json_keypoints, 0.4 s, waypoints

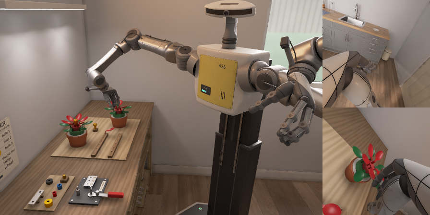R 331 -637 205, -19 27 -94, -73 -68 -5, 22, tips 14 25 135, 24 78 136, 6 48 125, -11 70 131. L 458 451 547, 68 -37 -63, -37 -92 13, 104, tips 9 10 133, 25 -112 135, 6 -113 135, -11 -113 131. Base. Camera 986 729 785, -56 -74 -37, -80 60 2
{"right": {"points": [353.2, -669.8, 318.6, 345.9, -622.8, 206.5, 315.3, -651.2, 204.4], "thumb": [14.3, 24.8, 134.6], "index": [24.4, 77.8, 135.8], "middle": [5.8, 48.0, 125.3], "ring": [-11.2, 70.4, 131.2]}, "left": {"points": [375.9, 494.7, 622.9, 434.4, 393.9, 554.9, 480.6, 507.5, 538.7], "thumb": [8.8, 9.9, 133.1], "index": [24.9, -112.5, 134.8], "middle": [6.5, -112.5, 135.3], "ring": [-11.4, -113.3, 131.3]}, "base": [0.0, 0.0, 0.000]}

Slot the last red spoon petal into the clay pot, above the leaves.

{"right": {"points": [395.6, -641.9, 248.2, 383.4, -597.2, 135.5, 358.6, -631.4, 132.6], "thumb": [14.1, 24.4, 134.5], "index": [24.4, 77.7, 135.8], "ring": [-10.9, 71.0, 131.5]}, "left": {"points": [375.3, 494.8, 623.2, 433.9, 393.9, 555.4, 480.2, 507.5, 539.2]}, "base": [-0.1, 0.1, 0.001]}
